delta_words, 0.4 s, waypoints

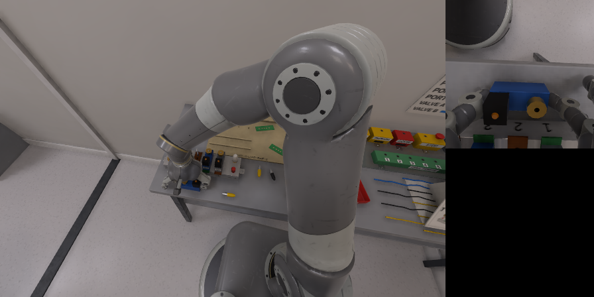R -129 695 309, 0 100 0, -98 0 19, 74, tips 0 -50 176, 30 95 176, 0 47 178, -30 95 176. Camera 731, 0 83 56, 100 0 0

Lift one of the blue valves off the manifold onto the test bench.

R up 2 ccw 1 open 3t500498500i500500500m500502500r500500500
